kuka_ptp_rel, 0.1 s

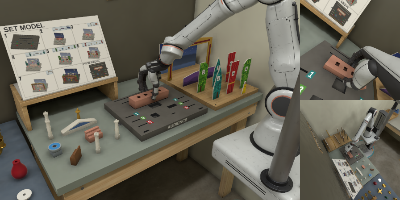R joints -23 13 120 -49 18 52, 604 209 873, 1 0 -100, 99 10 1, 49, tips 21 31 176, 34 101 178, 9 101 178, -14 60 80, -31 60 72. Torso joints 456. Base. Camera -344 761 1436, 76 -44 -48, -50 -86 1

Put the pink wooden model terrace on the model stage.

PTP_REL {A1 -0.01, A2 0.06, A3 0.05, A4 -0.26, A5 -0.08, A6 0.32}
GRIP(33.6)
